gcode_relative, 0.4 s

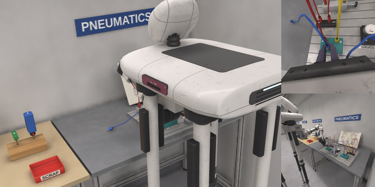R 543 -247 104, 67 18 -72, 25 -97 0, 14. Base. Camera -717 677 892, 79 -47 -39, -53 -85 -6

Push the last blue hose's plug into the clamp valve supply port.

G91 G1 X0.2 Y-1.2 Z-7.2 A-0.1 B-0.3 C0.0 S0.4
